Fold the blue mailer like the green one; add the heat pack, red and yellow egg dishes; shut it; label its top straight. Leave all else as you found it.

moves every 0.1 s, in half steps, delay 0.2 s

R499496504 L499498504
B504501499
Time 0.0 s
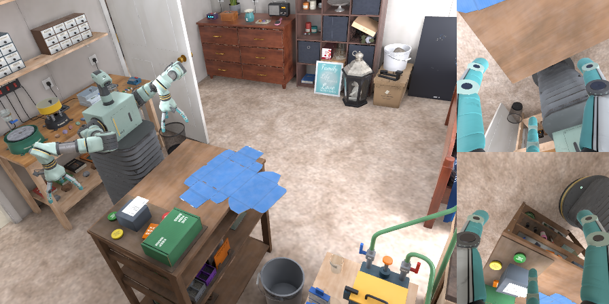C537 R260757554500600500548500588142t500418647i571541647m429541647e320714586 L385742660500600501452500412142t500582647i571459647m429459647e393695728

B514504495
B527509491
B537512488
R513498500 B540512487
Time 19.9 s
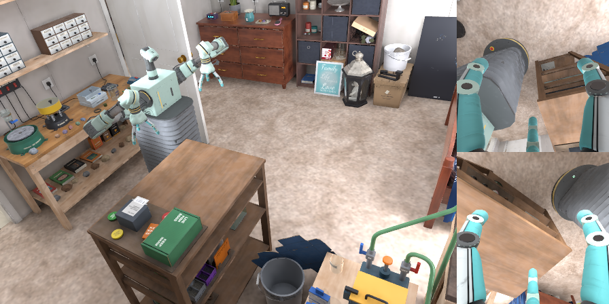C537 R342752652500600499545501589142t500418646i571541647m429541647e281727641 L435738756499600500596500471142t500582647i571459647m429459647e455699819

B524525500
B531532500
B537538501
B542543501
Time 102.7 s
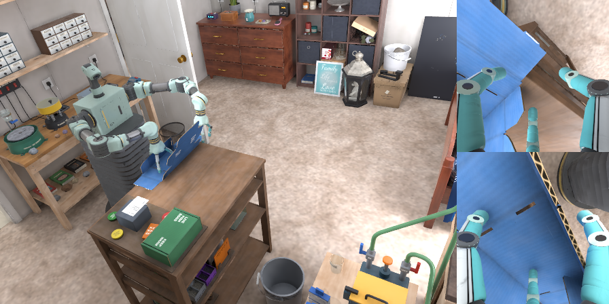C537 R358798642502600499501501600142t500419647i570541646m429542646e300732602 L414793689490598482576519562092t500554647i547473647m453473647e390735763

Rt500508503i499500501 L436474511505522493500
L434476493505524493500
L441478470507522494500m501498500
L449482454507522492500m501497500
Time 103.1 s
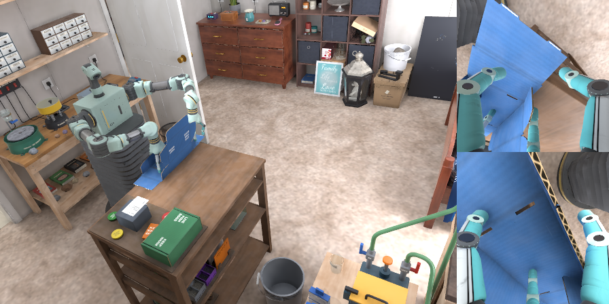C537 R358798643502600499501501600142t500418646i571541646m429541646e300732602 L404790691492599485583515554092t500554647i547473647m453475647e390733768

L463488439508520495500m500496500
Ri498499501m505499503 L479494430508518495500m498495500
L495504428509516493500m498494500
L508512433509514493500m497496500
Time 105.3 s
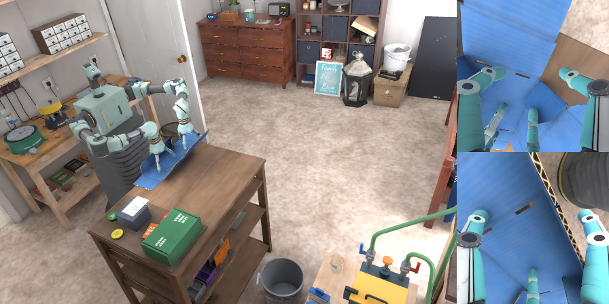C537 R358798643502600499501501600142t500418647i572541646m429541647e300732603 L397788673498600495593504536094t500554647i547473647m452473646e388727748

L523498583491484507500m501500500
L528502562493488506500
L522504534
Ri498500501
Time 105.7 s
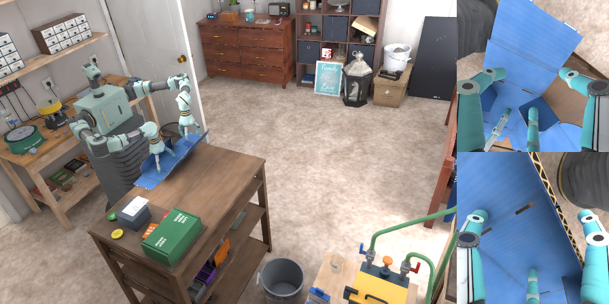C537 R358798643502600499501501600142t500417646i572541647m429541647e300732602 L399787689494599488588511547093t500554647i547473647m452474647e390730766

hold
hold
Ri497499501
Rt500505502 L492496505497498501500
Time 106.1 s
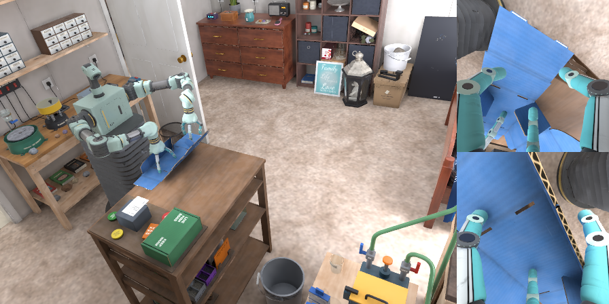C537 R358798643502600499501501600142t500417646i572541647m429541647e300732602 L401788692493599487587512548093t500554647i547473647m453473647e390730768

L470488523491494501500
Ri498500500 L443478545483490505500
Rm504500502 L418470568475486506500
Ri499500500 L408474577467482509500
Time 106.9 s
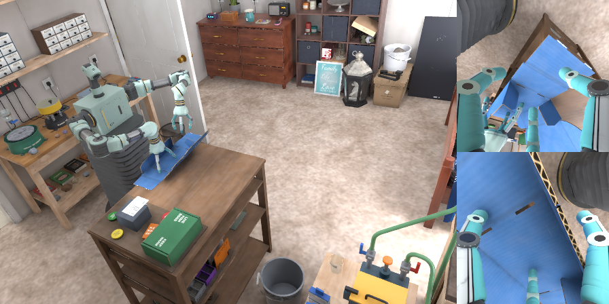C537 R358798643502600499501501600142t500417646i570541647m429541647e300732602 L382783707492592461578531554093t500554647i547473647m453473647e382740803

Ri501501500 L473540545444480520500
Rm504500501 L476536542446482519500
L481530534453486517500
L486524527461488513500
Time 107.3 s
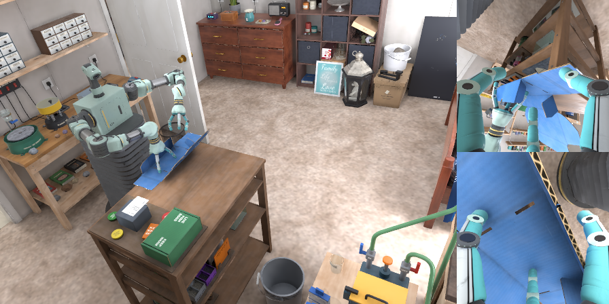C537 R358798643502600499501501600142t500417646i571541646m429541647e300732602 L377789715490574434568554550093t500554647i547473647m453473647e369746823

Ri499499501 L487522523465490513500
Ri498499501 L488522521470492512500
Rm505501501 L489520519474494512500
L489518517477494511500
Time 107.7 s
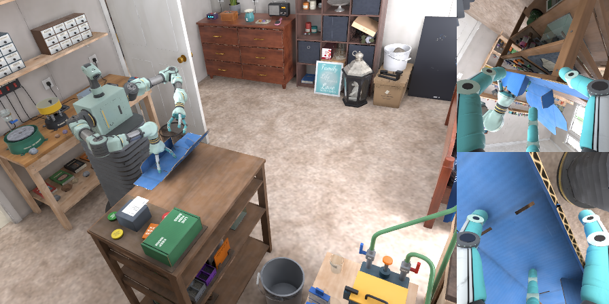C537 R358798643502600499501501600142t500417646i572542646m429541647e300732602 L373794720490552415558572537093t500554647i547473647m453473647e358744834

Rt500506502 L489518517478496509500
Ri498499501 L489518517478496509500
L491530514472496511500
Rm504500501 L494546511470494512500e496558492
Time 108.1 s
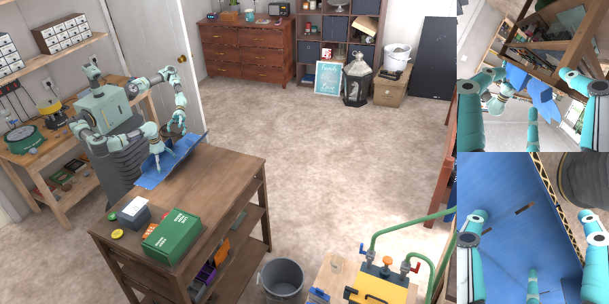C537 R358798643502600499501501600142t500417646i572541646m429541646e300732602 L371798724490535407550582526093t500554647i547473647m453473647e354744837

L501568496475494510500e500584483
L511582483485496505500
Ri497499501 L519578471
Ri497499502 L530560466
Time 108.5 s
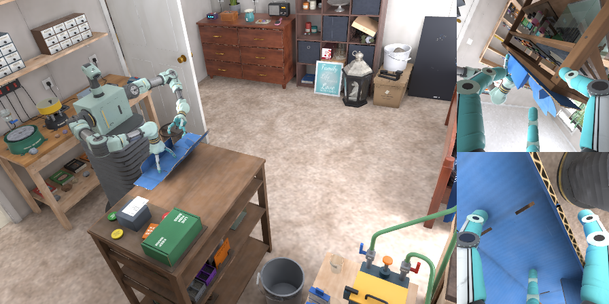C537 R358798643502600499501501600142t500417646i572541646m429541646e300732602 L371805726491520403544588514093t500554647i547473647m453473647e354752836

L538534465
Rm504500502 L541510468
L533480480503502499500
L520454492505504498500
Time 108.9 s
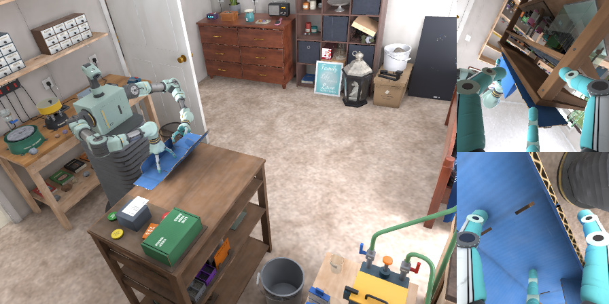C537 R358798643502600499501501600142t500417646i572541647m429541646e300732602 L377818719491517402543589512093t500554647i547473647m453473647e357768828

Ri496499501m505501502 L508436501508506496500
L503430499510508495500
L500428494515514495500m500499500
Rt500507503 L502426490519520494500
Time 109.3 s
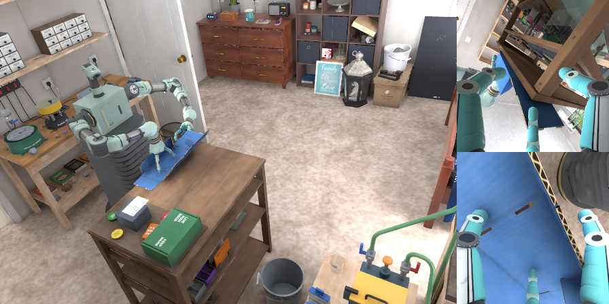C537 R358798643502600499501501600142t500417646i571541647m429541647e300732602 L381810718489521403545588513092t500554647i547473647m453474647e360760829

L501426485525522496500
L502428482528522500500m499498499
Ri499500500 L503432475531520509500
Rt500506502 L504434467534518517500
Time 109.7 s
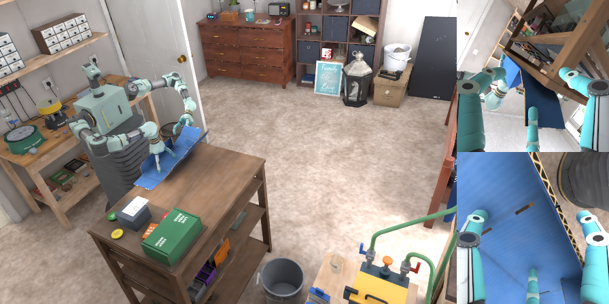C537 R358798643502600499501501600142t500418647i570541647m429541647e300732602 L381797716478534409550585519092t500554647i547473647m454474647e364751827

L504438461537514520500
Ri500500501 L505442457537510520500m498498500
Rm504500501 L509450452532506518500m498498500
Ri500500501 L516458446526502516500
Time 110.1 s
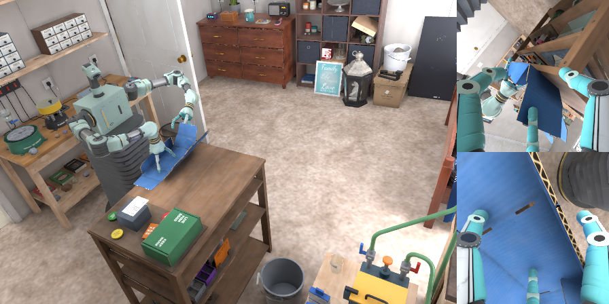C537 R358798643502600499501501600142t500418647i570541647m429541647e300732602 L381787712465548419545584530092t500554647i547473647m454473646e370747821

L519462443523498513500
Rt500505502 L520464441523496513500m497498501
Ri497499501 L516470438518496509500
L513476436513496505500
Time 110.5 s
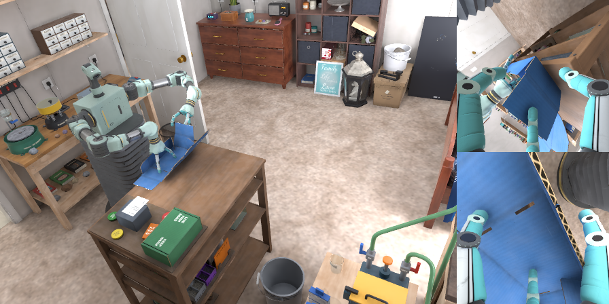C537 R358798643502600499501501600142t500418647i573542646m429541647e300732602 L385778701458559431535581547092t500554647i547473647m454473646e381742804

Ri496498501 L509482435508494501500
L507486434506494500500
L514500443506490513500
L525516454507486528500
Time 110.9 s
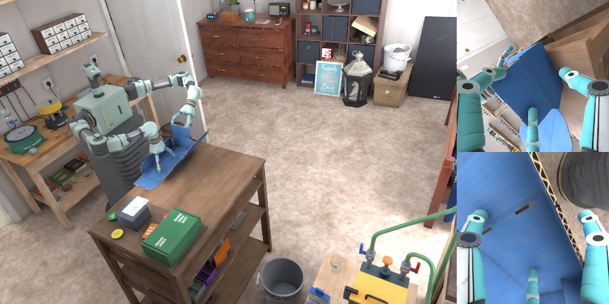C537 R358798643502600499501501600142t500417647i571541647m429541647e300732602 L387774690458563435531578555094t500554647i547473647m452472647e386739792

L536532466508482543500m500499500
L542536473507480550500
Ri500500501 L544538474510480553500m500500499
Rt500505501 L544538474510482553500i499500500m501501500
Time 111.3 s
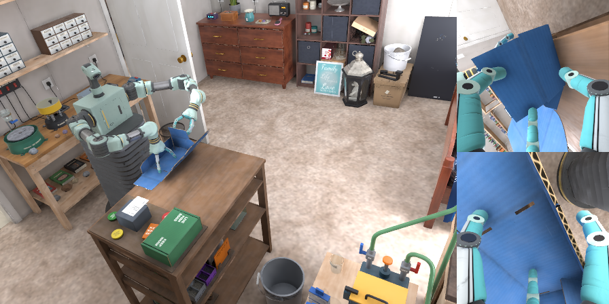C537 R358798643502600499501501600142t500417647i570540647m429541647e300732602 L392776682453559434515579560094t500554647i547473647m452472647e388742784

L539538474511486545500
Ri498500501 L537538475510490536500m501501500
L527532474511496523500
Ri497499501 L517524472512500515500
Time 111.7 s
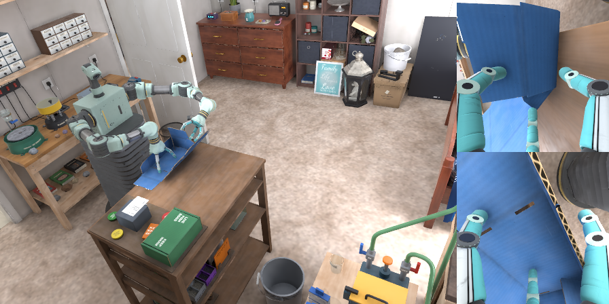C537 R358798643502600499501501600142t500417646i572542646m429541647e300732602 L401784677442544431479573565093t500554647i548473647m453472647e389750769

Rt500506502 L501512468511502506500
L488504464511504504500
Rt500506503m505501501 L476496472i495498501
L466490488505502498500i495497501
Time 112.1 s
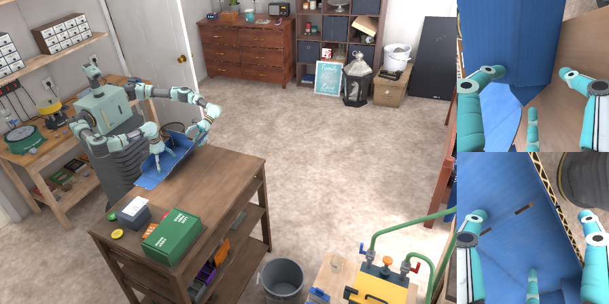C537 R358798643502600499501501600142t500417646i571541647m429541646e300732602 L404788672438542434471566569094t500554647i550475646m453473647e389751756

Ri498499500 L462486505504498495500i495498501
Rt500506502 L459484513503498492500
Rt500506502i499499500 L460484517503498492500
L460484517501498492500
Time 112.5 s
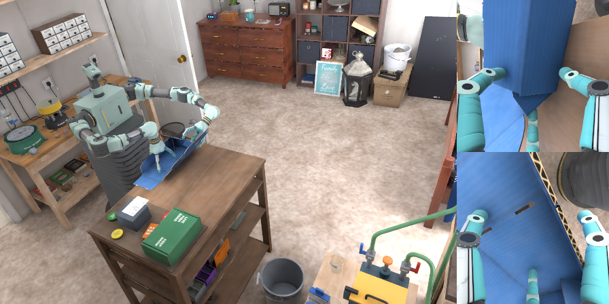C537 R358798643502600499501501600142t500418647i570541647m429541646e300732602 L398787670437544436472564572093t500554647i546471647m452472647e389750762

L464494510500494483500i499502500
Ri500500501 L468504501500490470500i500503500m502501500
L474510495499486463500
Ri500500501m505500502 L477512492499488463500i501504500m505502500
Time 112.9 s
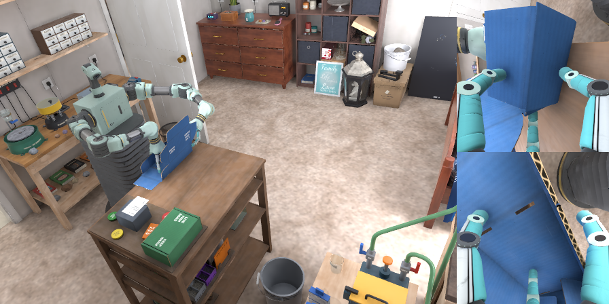C537 R358798643502600499501501600142t500418647i570540646m429541646e300732602 L393785673441548435474565571094t500554647i545471647m451472646e389749770

L484508492499492474500
Lm506502501
Li501504501m507502501
Ri497498501
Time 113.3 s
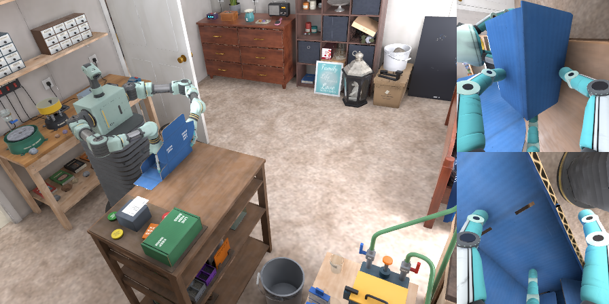C537 R358798643502600499501501600142t500418647i572542646m429541646e300732602 L390787672459558430483571569094t500554647i546472646m450472646e389746779

Li501504501m508502501
L496502499501502496500i501504500
Ri498499501 L500504500503506491500m508502500
L504506501506510485500m508502500
L509506503509512482500i500505500
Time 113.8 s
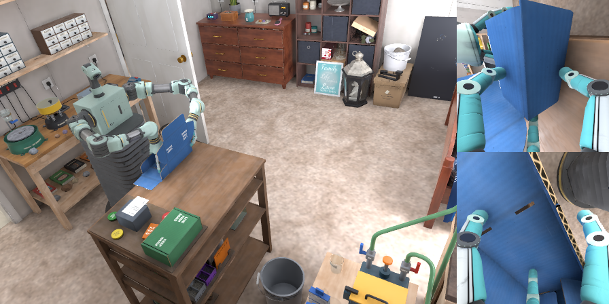C537 R358798643502600499501501600142t500418647i571540647m429541646e300732602 L390788672460559430484571569093t500554647i547472647m452473647e389746779

L511506506514510480500
L510506508518504481500m503500500
L509506510521496482500i496507500m501500500
Rm505500502 L506506513526486488500i495508500m500500499
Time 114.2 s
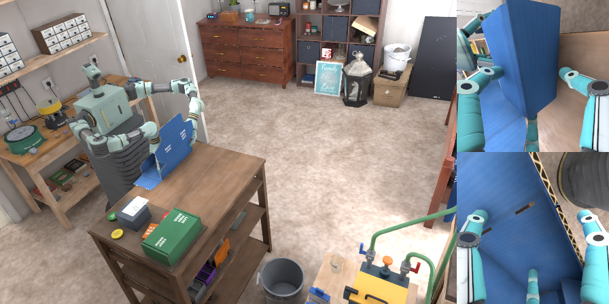C537 R358798643502600499501501600142t500418647i571541647m429541646e300732602 L392789673462567436496568574093t500554647i550470647m457474647e390741776

Rt500505502i499500501e503512503 L501508515530478494500i492510500m499500500e502454488
L494510517530478498500i490512501m498501500
L486512516528482500500i487513501m498501500
Rm505501502 L477514517525488501500i485515501
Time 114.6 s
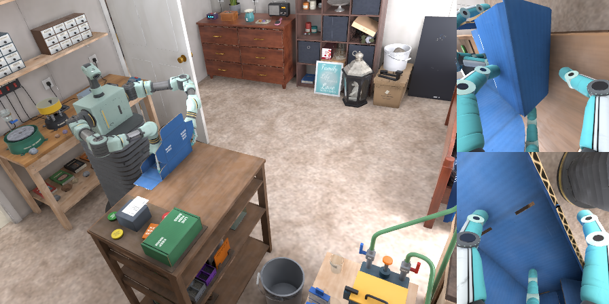C537 R358798643502600499501501600142t500417647i571541647m429541647e300732602 L393789675471578444491556582097t500554647i555467645m456472647e390734775

R496514500 L471516515526494493500i485517501m499501500
R496516500i497499501 L466518511531498473500i485519501m499500500
R496518500 L466520505534500459500i486523501
Ri497498500 L470528502533500461500i487526501m499499500e498458446
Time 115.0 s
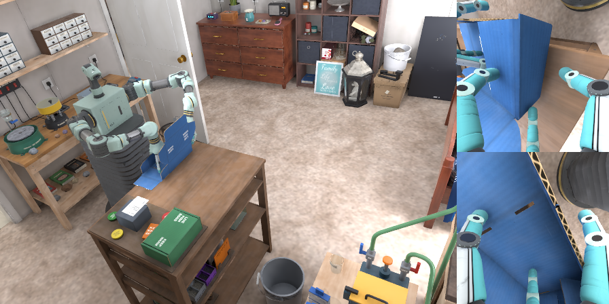C537 R358798643502600499501501600142t500417647i572542647m429541647e300732602 L390788678474583451484546587097t500554647i550463645m454474647e390730774

R496520500i498499500 L476540502533498467500i488529502e507528447
R497520501 L482550502534494472500i489531502e510572448
Rm505501501 L484560503537490475500i491533503e509590435
Rt500506502i501500500 L484568503543488475500i492535504e504572419
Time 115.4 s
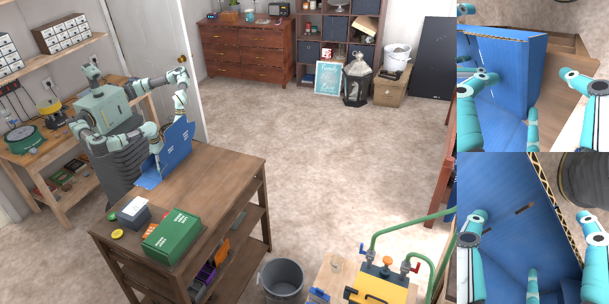C537 R358798643503600499501501600142t500417646i569540647m429541647e300732602 L386785679492592463490537593096t500554647i543460642m452474647e390727770

R501502496500500500500m505502501 L503502497500500500500i494537505
Ri501500500e496502499 L505504498497504503500i495538506e500488511
Ri501500500m505501501 Li498537504e499464502
Li495528500
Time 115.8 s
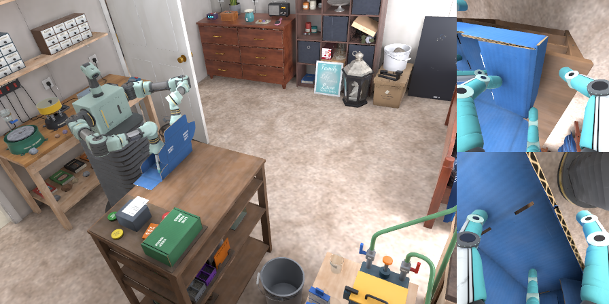C537 R358798642504600498501502600142t500419647i570541647m430542647e300732602 L385783678494592462487537592091t500554647i542469646m452474647e390738771

Rt500503501 Li495524499m502497500
Rm502499501 Lm503496500
Rt500502501m501498500 L497524503508502495500i496520498
Ri498499501m500498500 Li497518497m502498500
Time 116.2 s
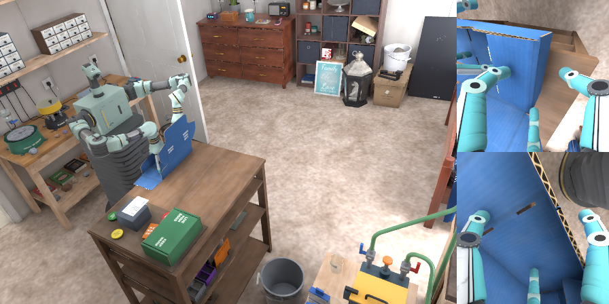C537 R358798642504600498501502600142t500420647i572541646m432543647e300731602 L386782678494593462487537592089t500554647i544479649m451475647e390732770

Rt500501500m500498500 Li497515498
R500504500m499498500 Li496512498
Li496510498
Ri498499501 Li496508499m502499500
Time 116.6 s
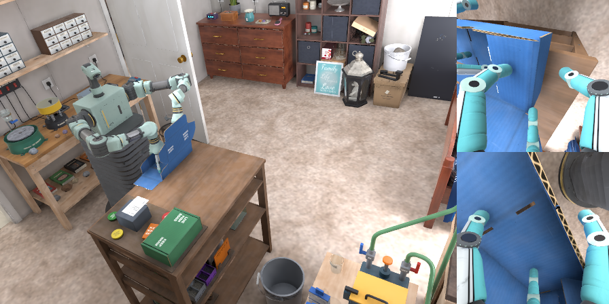C537 R358798642504600498501502600142t500419647i572541646m431541647e300731602 L386782678494593463487536592090t500554647i547483647m453473646e390732770

Ri510506494 Li496507499
Ri514508492 Li496506500
Ri514508491 Li496505501
Ri513508490 Li496504501
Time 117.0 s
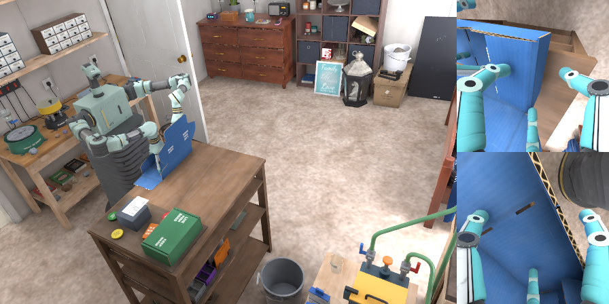C537 R358798642503600498501502600142t500418647i576543644m431541647e300731602 L386782678495593463487536592091t500554647i547482646m453472646e390732770

Rt500501501i506504495 Li497503501
Ri499500500 Li497502501m503501501
Rt500502501i495497504 Li497501502
L496520499i497500502m503502501
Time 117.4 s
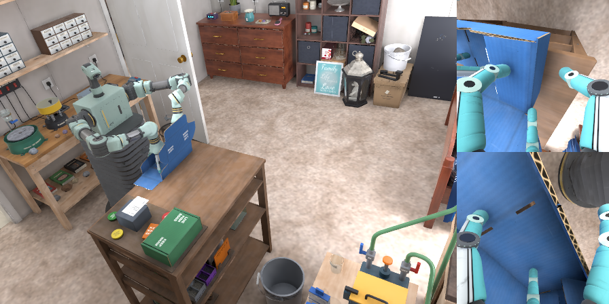C537 R358798642503600498501502600142t500418647i589552635m431541647e300731602 L386782678495593463488536592091t500554647i547481646m453471646e390732770

Li497499502m503503501
Li497498502
Li499500502m503504501
Li499499502
Li499498502m504505501
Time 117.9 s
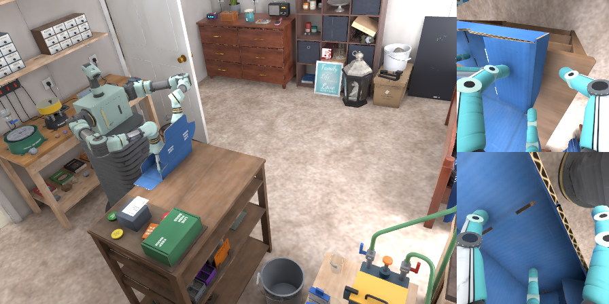C537 R358798642503600498501502600142t500418647i584549639m431541647e300731602 L385782679495593463489536593092t500554647i547479646m452471647e390732770

Li499497502
R498500499 L500508496i500496502m504506501
R498498499 L501492496504498501500i499495501m504506500
L503482497i498495501
L504478501
R496498500i499499501 Li498497500m499499500
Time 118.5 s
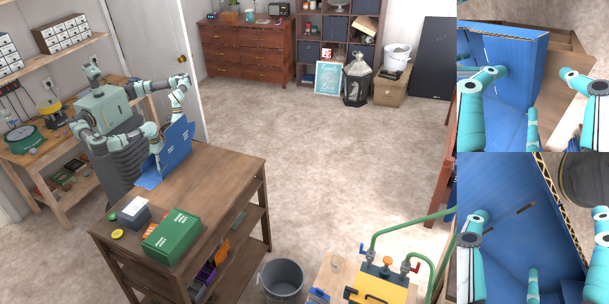C537 R359798642503600499501501600142t500419647i584549639m430540647e300731602 L386781678495593464488535593090t500554647i547474648m455475647e390731770

Ri498498501 Lm497497500
Li499499499
Ri498498501
L497498501i501501499
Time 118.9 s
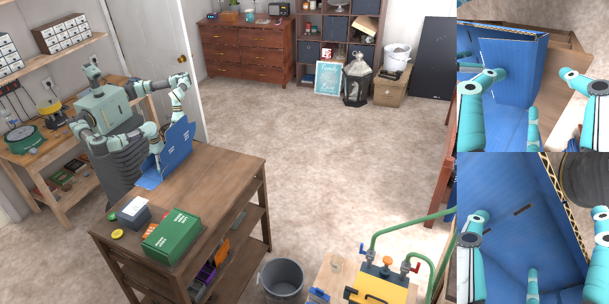C537 R358798642503600498501502600142t500419647i583547639m430540647e300731602 L386779678495593464488535593091t500554647i545470648m454474647e390730769

hold
Li502502499
hold
L496498500i502502500
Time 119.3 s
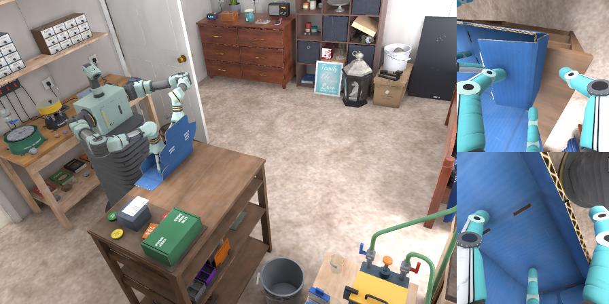C537 R358798642503600498501502600142t500419647i582546640m430540647e300731602 L386779679495593465488535593092t500554647i545471647m453474647e390730770

Li502502500
Li502502500
hold
hold
R497504501i501501499
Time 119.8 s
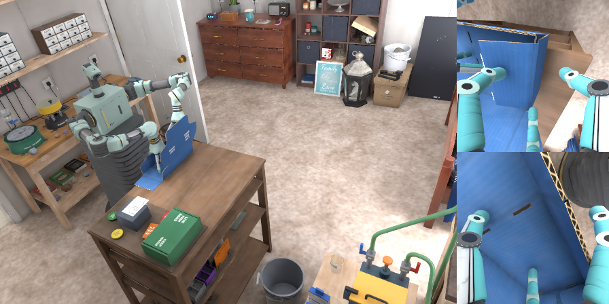C537 R358798642503600498501502600142t500419647i582546640m430540647e300731602 L386779679495593465488535593092t500554647i547473646m453474647e390730770

R497508501t500501500i500501500 Li501501501
R497512501t500501500m499500500
R498516499t500501500i500500501
Ri499499501
Rt500501501m500501500 L500502500
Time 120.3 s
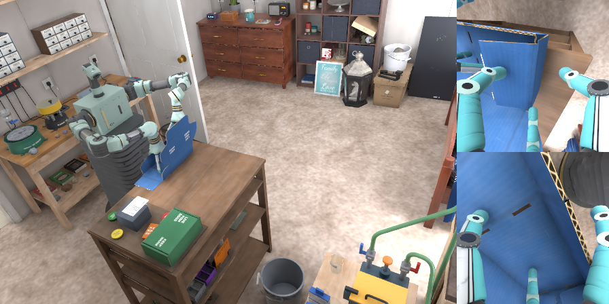C537 R358798642504600498501502600142t500418647i584548639m430540647e300731602 L386779679495593464488535593092t500554647i547473647m453474647e390730770

L498508499496498500500
Rt500502501i498499501 L498514499489496502500
L496524499481494506500
R498516499502500501500t500503501i498499501 L496528499478494509500e496578535
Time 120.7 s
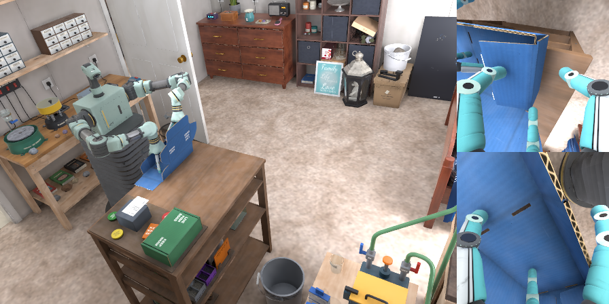C537 R358798642504600498501502600142t500418647i584547639m429540647e300732602 L386780679495593463487536592093t500554647i548473647m453473647e390732771

L498532499479496518500i499500500
Rm500501500 L502530501485500524500
Ri498499501 L504526500492506523500i498500500
Rt500504502 L504520500501508515500
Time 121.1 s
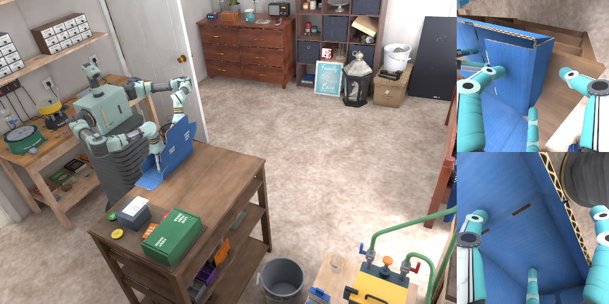C537 R358798642505600498501502600142t500418646i583547639m430540647e300731602 L385785678489586450480547586093t500554647i548473647m453473647e389745777

Rm500502500 L507514498508510503500
Ri499500501 L507510498515512493500i496503500
Rt500505502 L507506498520512486500i495504500m500499500
L505502498521512484500i494504500
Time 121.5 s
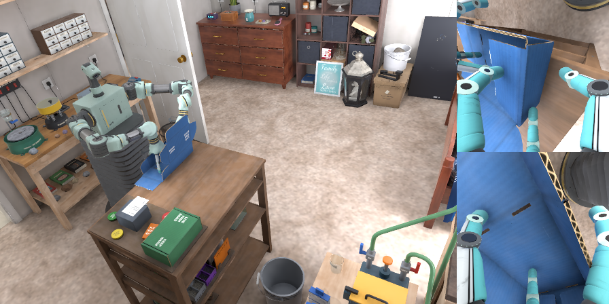C537 R358798642505600497501503600142t500418647i582546640m430540647e300731602 L386788679479585452481545587095t500554647i550470647m453474647e389746775

R498514499503500503500 L504502500519510483500i493505500
Rt500505502 L504500500516508487500i493505500
hold
Ri499500502 Li493506500m500498499
